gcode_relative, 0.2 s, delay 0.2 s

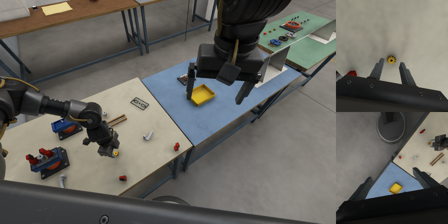R 379 -75 493, 0 0 -100, 0 100 0, 110. L 373 313 35, -1 0 -100, 100 -1 -1, 42. Camera 123 9 762, 59 7 -81, 12 -99 0

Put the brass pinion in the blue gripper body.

T2 G91 G1 X-0.9 Y0.4 Z-2.6
